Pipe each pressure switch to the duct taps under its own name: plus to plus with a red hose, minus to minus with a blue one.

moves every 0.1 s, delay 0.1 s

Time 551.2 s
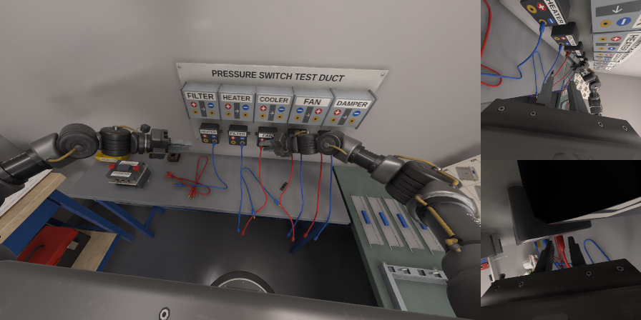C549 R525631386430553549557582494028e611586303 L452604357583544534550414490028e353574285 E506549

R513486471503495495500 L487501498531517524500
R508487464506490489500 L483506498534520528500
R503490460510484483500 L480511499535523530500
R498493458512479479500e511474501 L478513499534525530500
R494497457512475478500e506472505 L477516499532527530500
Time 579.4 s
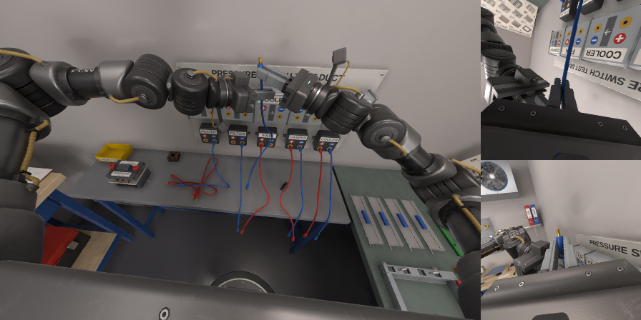C549 R510537354415477547549499587012e620582298 L521553356589521540459500591004e395534326 E506549

L500500500500500500540
L500499500500500500536
hold
hold
hold
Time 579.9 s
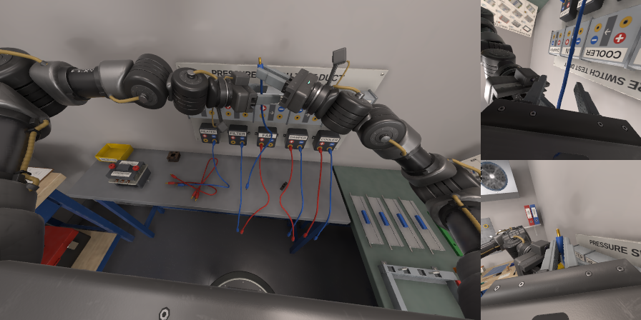C549 R510537354415477547549499587012e620582298 L521552356589521540459500591060e395534326 E506549

hold
L498500498
L494499496
L485497493
L475494490
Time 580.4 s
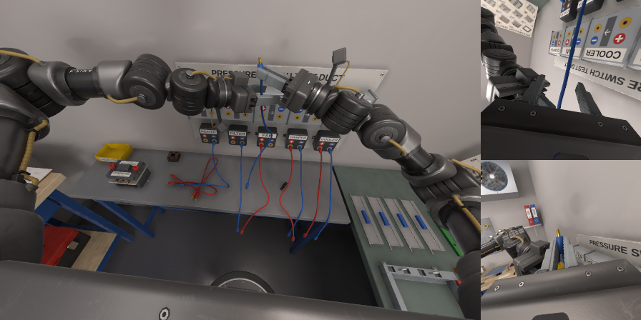C549 R510537354415476547549499587012e620582298 L520552355589521540459500591060e394534325 E506549

L463493486
L451494483
R500499496 L441499485501500501500e446504461
R501499490 L436506490502500505500e446505455
R504500479499500501500 L433514495503499510500e451506452
